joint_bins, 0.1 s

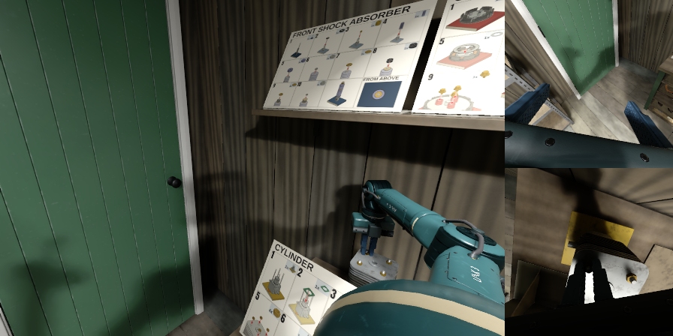R joints -40 77 49 49 -103 90 14, 203 -777 229, 0 0 -100, -90 -44 0, 12. L joints 29 61 13 131 -92 83 -21, 418 265 499, 68 -51 -53, -73 -55 -41, 110. Torso joints 478. Base. Head -50 17. Camera 90 -71 692, 62 -73 -29, -76 -64 0

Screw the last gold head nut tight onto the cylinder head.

130 127 128 128 127 129 169 0 128 128 128 128 128 128 128 255 128 128 128 128 128 128
